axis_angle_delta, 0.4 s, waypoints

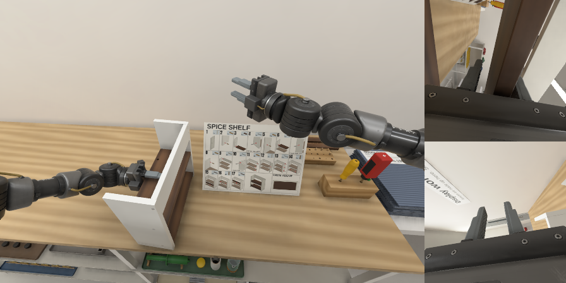R 645 -20 455, 73 68 -2, -1 -1 -100, 32. L 495 210 161, -5 -100 0, 0 0 100, 45. Base. Head 5 42. Camera 134 7 694, 74 7 -67, 9 -100 0

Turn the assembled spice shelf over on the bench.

right position: 0.0 0.0 0.0
left position: 0.0 -0.1 0.1; rotation: 0.99 0.10 -0.02 0.5; gripper: 0.5
base: 0.0 0.0 0.0
head: -0.1 0.0
